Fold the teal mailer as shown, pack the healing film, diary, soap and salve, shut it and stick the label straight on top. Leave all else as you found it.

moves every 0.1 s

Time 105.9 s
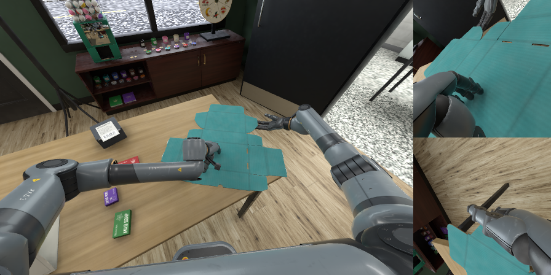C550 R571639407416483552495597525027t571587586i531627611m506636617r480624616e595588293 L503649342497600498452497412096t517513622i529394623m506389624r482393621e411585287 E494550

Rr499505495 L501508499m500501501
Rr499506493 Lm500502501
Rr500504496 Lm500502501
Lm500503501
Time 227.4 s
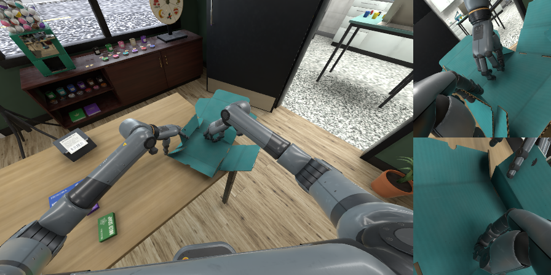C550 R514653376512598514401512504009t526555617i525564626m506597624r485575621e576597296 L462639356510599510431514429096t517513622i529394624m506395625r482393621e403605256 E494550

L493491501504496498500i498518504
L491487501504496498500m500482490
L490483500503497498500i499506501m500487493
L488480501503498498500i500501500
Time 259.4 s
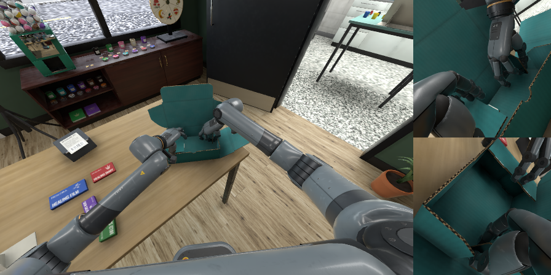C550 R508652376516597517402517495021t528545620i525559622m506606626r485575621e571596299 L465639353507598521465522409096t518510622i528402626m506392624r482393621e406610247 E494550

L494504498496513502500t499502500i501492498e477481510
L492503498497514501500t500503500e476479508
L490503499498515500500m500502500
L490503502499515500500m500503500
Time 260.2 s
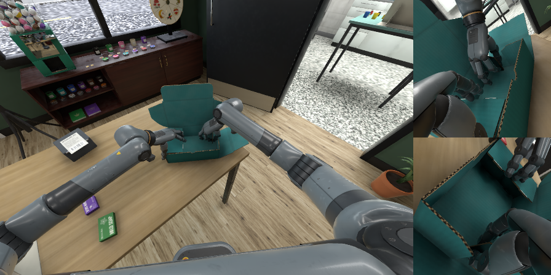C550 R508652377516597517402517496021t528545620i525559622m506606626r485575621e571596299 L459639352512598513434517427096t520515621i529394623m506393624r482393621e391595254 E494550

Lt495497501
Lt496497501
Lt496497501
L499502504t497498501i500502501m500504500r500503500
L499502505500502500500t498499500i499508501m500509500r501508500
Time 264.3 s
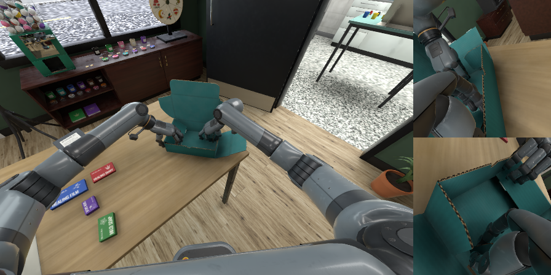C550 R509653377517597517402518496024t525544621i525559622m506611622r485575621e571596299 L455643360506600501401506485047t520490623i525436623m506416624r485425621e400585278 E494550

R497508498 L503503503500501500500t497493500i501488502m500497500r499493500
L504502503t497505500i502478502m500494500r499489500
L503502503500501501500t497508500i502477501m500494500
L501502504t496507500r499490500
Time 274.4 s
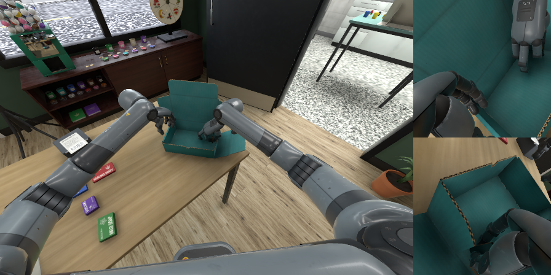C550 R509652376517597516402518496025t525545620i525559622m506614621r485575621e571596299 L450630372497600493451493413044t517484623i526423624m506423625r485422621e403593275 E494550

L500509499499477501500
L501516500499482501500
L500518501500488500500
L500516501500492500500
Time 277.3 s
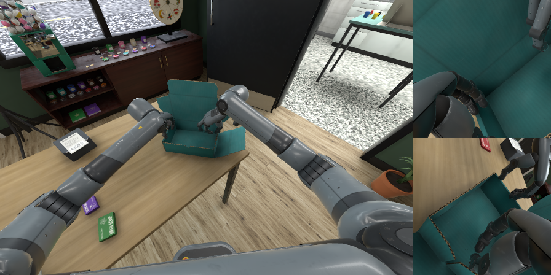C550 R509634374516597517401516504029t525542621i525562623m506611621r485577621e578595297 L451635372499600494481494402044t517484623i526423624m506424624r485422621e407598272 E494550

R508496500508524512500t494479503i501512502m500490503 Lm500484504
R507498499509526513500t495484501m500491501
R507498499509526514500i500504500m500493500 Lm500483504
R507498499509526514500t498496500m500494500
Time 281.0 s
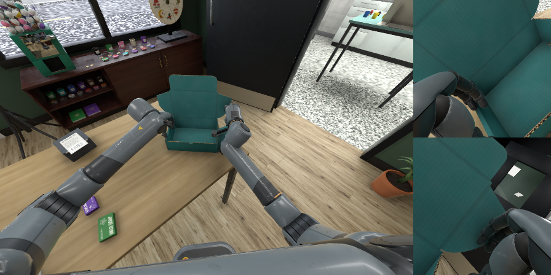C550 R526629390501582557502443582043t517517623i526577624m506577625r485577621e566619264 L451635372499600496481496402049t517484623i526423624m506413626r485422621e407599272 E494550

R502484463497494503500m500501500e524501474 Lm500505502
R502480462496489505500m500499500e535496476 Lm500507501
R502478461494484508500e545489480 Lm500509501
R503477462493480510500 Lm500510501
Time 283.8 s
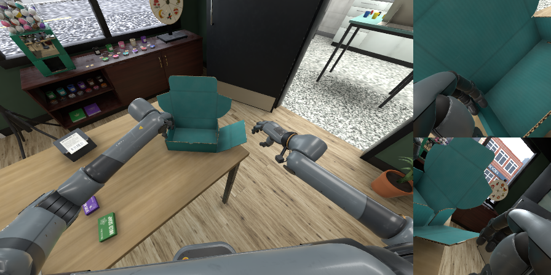C550 R559629360481590539461456581043t517517623i526577624m506577625r485577621e617590243 L451635372498600494481494402044t517484623i526423624m506424624r485422621e407598272 E494550

R501513511502496501500 Lm500493503
R501521516502493502500
R502526521503491502500
R504528523504490502500
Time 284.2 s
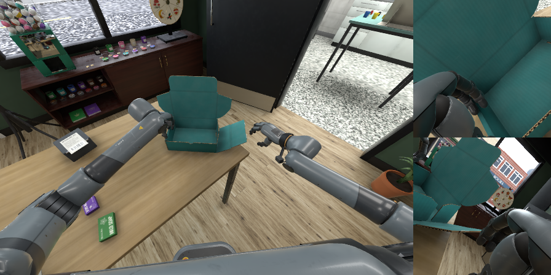C550 R559639368473587541453451574043t517517623i526577624m506577625r485577621e618586251 L451635372498600494481494402044t517484623i526423624m506424624r485422621e407598272 E494550

R505527522504491503500 Lm500493503
R505521518503493502500 Lm500492504
R502514513501495501500
R495506507 Lm500491504
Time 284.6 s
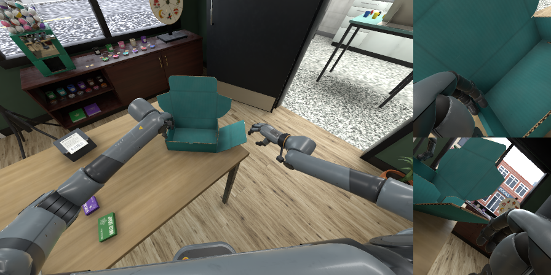C550 R560646374467585541447447567043t517517623i526577624m506577625r485577621e618579265 L451635372498600494481494402044t517484623i526423624m506424624r485422621e407598272 E494550

R488499503500500500500
R479492502501500500500
R474488503502500501500 Lm500490503
R471486504 Lm500490503
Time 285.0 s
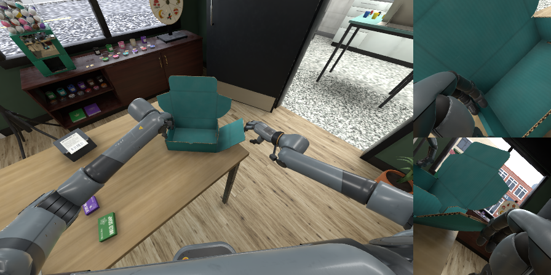C550 R551642375466584543448445566043t517517623i526577624m506577625r485577621e616584265 L451635372498600494481494402044t517484623i526423624m506424624r485422621e407598272 E494550

R470484505502499501500
R468485505502498502500 Lm500490503
R467487504502497502500 Lm500489503
R467490504503495502500
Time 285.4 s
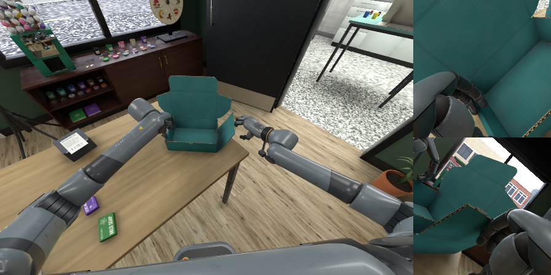C550 R537635376462581545447442562043t517517623i526577624m506577625r485577621e612590265 L451635372498600494481494402044t517484623i526423624m506423624r485422621e407598272 E494550

R466492505503492503500
R467495505502489502500
R469498505500487500500 Lm500489503
R474500505498484499500e499457545
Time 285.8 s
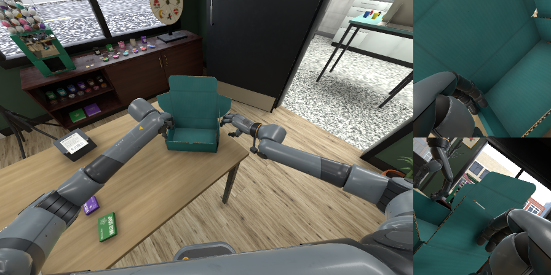C550 R522632377453579539439439550043t517517623i526577624m506577625r485577621e610585277 L451635372498600494481494402044t517484623i526423624m506423624r485422621e407598272 E494550

R479502504498482498500e493448551
R485505504497480496500i500501501e485449549
R487506504497479495500i500503501 Lm500488503
R486509503496478493500i500505501
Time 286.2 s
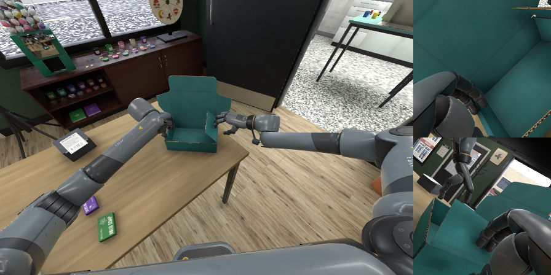C550 R516633377449583522423444531042t517517623i526574625m506577625r485577621e604565297 L450635372498600494481494402044t517484623i526423624m506423624r485422621e406598272 E494550

R485512502496479491500
R486514502496482488500i500505500
R487514502495486485500
R489514502495490482500 Lm500488503
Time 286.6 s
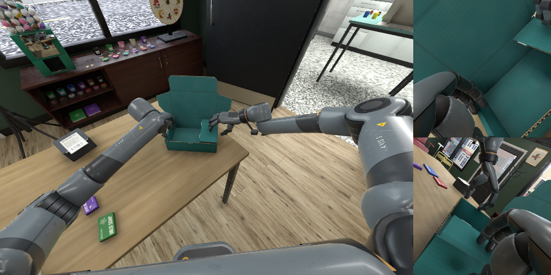C550 R511637377459591507410458514044t517517623i526579625m506576624r485577621e590557310 L451635372498600494481494402044t517484623i526423624m506423624r485422621e407598272 E494550

R491515502496494479500i500498500
R494516502497497478500
R496517503498498479500 Lm500488503
R497516503498498484500
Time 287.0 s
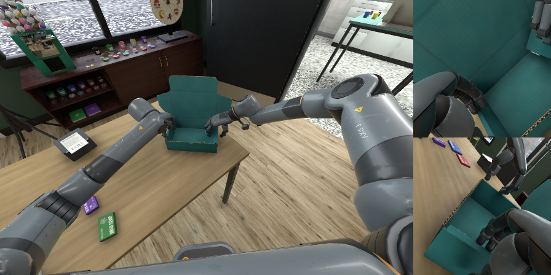C550 R509644376491600501401490509044t517517623i526578625m506578625r485577621e578549316 L451635372498600494481494402045t517484623i526423624m506422624r485422621e407598272 E494550

R498513503498499489500
R499508502499500494500i500499500
hold
hold
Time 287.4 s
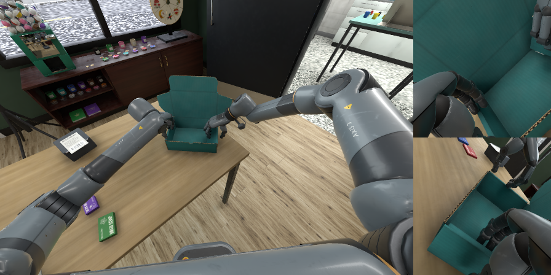C550 R509646376498600501400498508044t517517623i526578625m506578625r485577621e572547318 L451635372498600494481494402045t517484623i526423624m506422624r485422621e407598272 E494550

R500505502500500499500t500503500r500496500
R500507502499500498500t500505500m500499500r500495500e498505501
R501509502499500497500m500499500r500499500e498507501
R501510502499500496500t500504500m500501500r500501500e497507501
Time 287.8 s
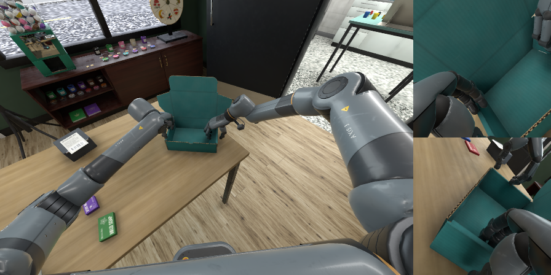C550 R510648376501600500400501508040t517521624i526577625m506578625r485576621e572549318 L451635372498600494481494402045t517484623i526423624m506422624r485422621e407599272 E494550

R501510502499500496500t500503500e495505501 Lm500488504
R502509502499500497500t500503500e496502500
R503507502t500503500
R503506501t500503500
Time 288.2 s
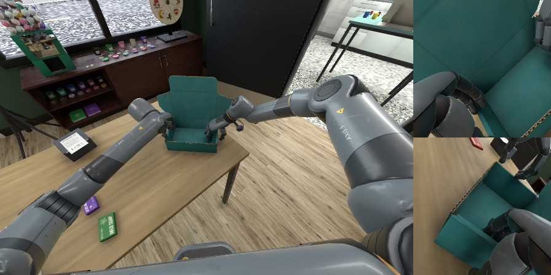C550 R511650376504600500400504508037t517525624i526577625m506579625r485577621e571550318 L451635372498600495481494402044t517484623i526423624m506422625r485422621e407598272 E494550

R504504502500500501500t500503500
R504504502t500503500
R505504502500500502500t500503500i500499500r500499500
R506504502500500504500i500499500r500499500
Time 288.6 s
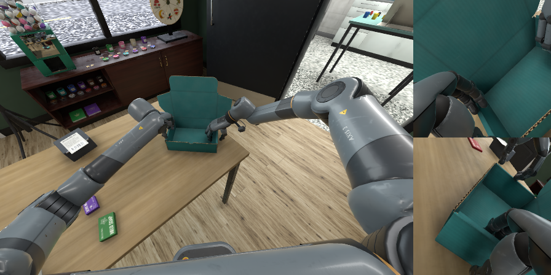C550 R512651376502600500400502508035t517528624i526579625m506580625r485578621e573551318 L451635372498600495481494402045t517484623i526423624m506422625r485422621e407599272 E494550

R506504501500500505500t499502500i500499500m500499500r500499500
R506504501500500505500t499502500i500499500m500499500r500499500
R506504501499500505500i500499500m500499500r500499500
R505503502500500504500t500502500i500499500r500499499
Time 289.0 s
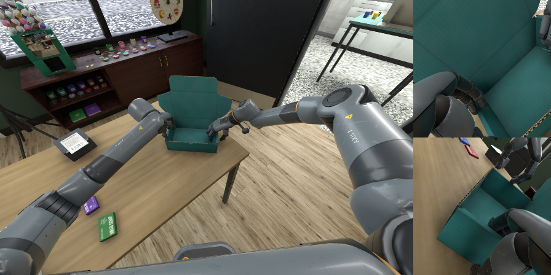C550 R513651376493600501401493508035t516531623i527582625m506582625r484581622e577554316 L451635372498600495481494402044t517484623i526423624m506423625r485422621e407598272 E494550

R504503502500501504500t500502500i500500499m500499499r500499499 Lm500487503
R504502502500501504500t500502500r500500499
R504502502500500503500t500502500i500499500m500499500
Rt500502500i500499500m500499500r500499500
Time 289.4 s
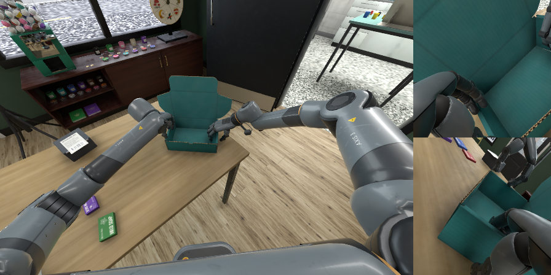C550 R514651376488599501401488508035t517533623i527584625m506585625r484584621e579557315 L451635372498600495481494402044t517484623i526423624m506423625r485422621e407598272 E494550

Rt500502500i500499500m500499500r500499500
Rt500502500i500499500m500499499r500499500
Rt500502500i500499500r500499500
Rt500502500i500499500m500499500r500499500
Ri500499500m500499500r500499500
Rt500502500i500499500m500499500r500499500
Rt500502500i500499500m500499500r500499500 Lm500487502
Rt500502500
Rt500502500m500499500r500499500
Rt500502500 Lm500487503
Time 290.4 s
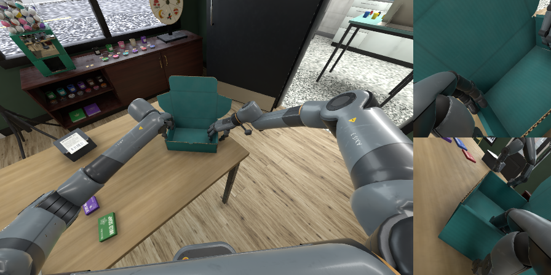C550 R514651376488599501401488508030t517539624i527586624m506586625r484586621e579557315 L451635372498600494481494402045t517484623i526423624m506422624r485422621e407599272 E494550

Rt500502500
Rt500502500r500499500
Rt500502500
Rt500499500m500499500 Lm500487504
Rt501507497i499493500m500497499
Rt502517492i499487500m500493499r500497500
Rt504526486i498481498m500490498r500495500
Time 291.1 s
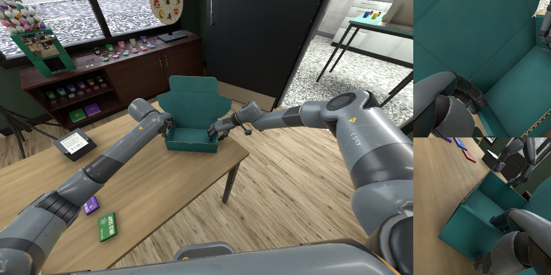C550 R514651376488599501401488508022t518546621i527584625m506585624r484585621e579557315 L451635372498600494481494402045t517484623i526423624m506422624r485422621e407599272 E494550

Rt503522488i499481498r500495500
Rm500491499r500495500
Rr500495500
hold
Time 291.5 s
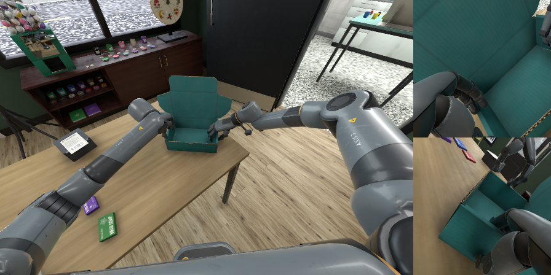C550 R514651376488599501401488508019t517547621i527582625m506584624r484584621e579557315 L451635372498600494481494402045t517484623i526423624m506422624r485422621e407599272 E494550

Rr500495500
hold
hold
Lm500487504
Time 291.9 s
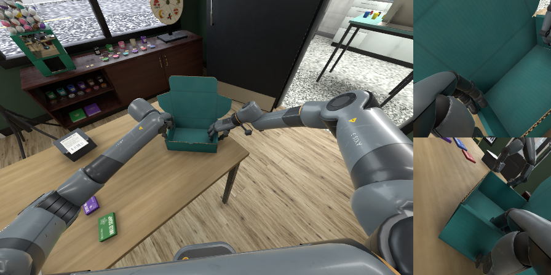C550 R514651376488599501401488508018t517547621i527581625m506582624r484583621e579557315 L451635372498600494481494402045t517484623i526423624m506422624r485422621e407599272 E494550

hold
hold
Lm500487504
hold
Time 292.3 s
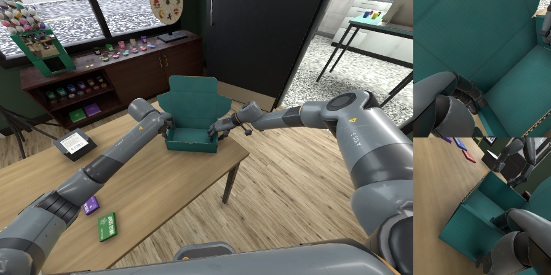C550 R514651376488599501401488508018t517547621i527581625m506582624r484582621e579557315 L451635372498600495481494402044t517484623i526423624m506422625r485422621e407598272 E494550

R501500502499500498500
R500500503499500496500
R499499503499500493500
R499498503499500490500
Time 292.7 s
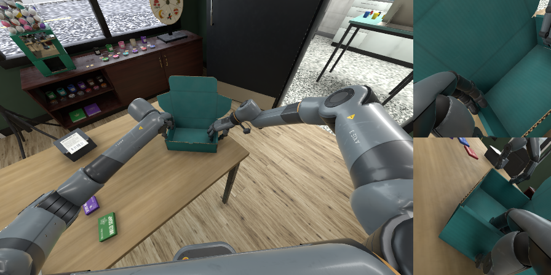C550 R514651376495600500400495508017t517547621i527581625m506582624r484582621e578554316 L451635372498600495481494402044t517484623i526423624m506422625r485422621e407598272 E494550

R498497503499500489500t504521490i499483498m500493499r500495499
R498498503499500491500 Lm500487503
R497499503499500494500
R496500503500500496500t505524488i499483497m500492499e495498502
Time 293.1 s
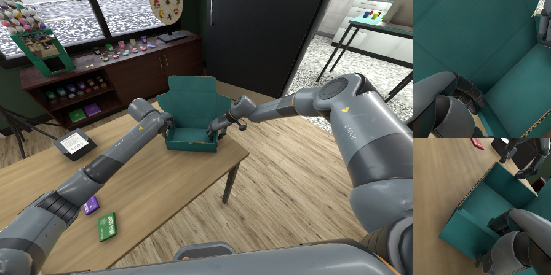C550 R513649376506600500400506508016t517547622i526579625m506580624r484580620e573549318 L451635372498600495481494402044t517484623i526423624m506422625r485422621e407598272 E494550

R495501503500500498500
R495501503500500501500t505526486r500497500
R494500502500500503500
R494500502500500505500i499488498m500496499r500497500
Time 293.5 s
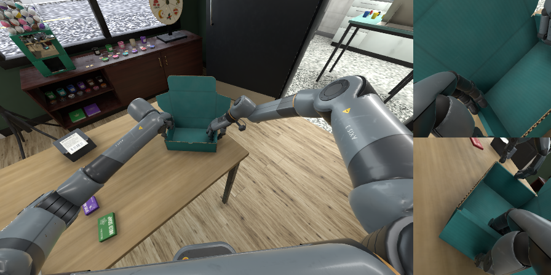C550 R513650376505600500400505508012t517547622i526575624m506577624r485578620e573550318 L450635372498600494482494402044t517484623i526423624m506422625r485422621e407598272 E494550

R495500502500500506500t506526486r500497500
R495499502500500507500 L499513499
R494499502500499507500r500497500
R494499501500499508500r500497500
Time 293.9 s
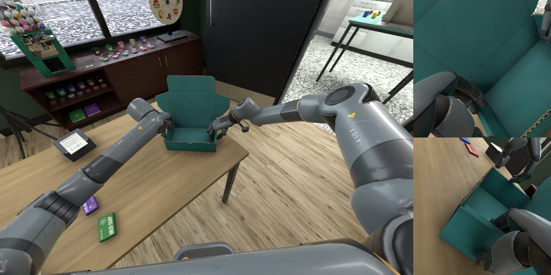C550 R513649376495600501400495508009t517549621i526574624m506575623r485576621e577553316 L450635372498600494482494402045t517484623i526423624m506422625r485422621e406598272 E494550

R494499501500500508500t505523487r500497500 Lm500488502
R494499501500500507500t505525487i499488497m500496499r500497500
R494499502500500506500r500497500
R494499502500500505500m500497500r500497499 L501513499
